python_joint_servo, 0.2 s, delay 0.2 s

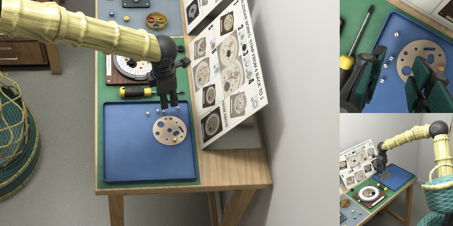R joints 153 31 -1 98 -34 -49 3, 750 -483 108, 13 0 -99, 3 -100 1, 38. Torso joints 557. Camera 476 -1299 1396, 18 50 -85, 97 -23 7
arm.servo_j([2.668, 0.547, -0.011, 1.706, -0.600, -0.848, 0.052])
arm.gripper.move(0.038)
torso.move(0.557)

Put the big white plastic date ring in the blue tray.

arm.servo_j([2.746, 0.393, -0.013, 1.935, -0.596, -0.592, 0.324])
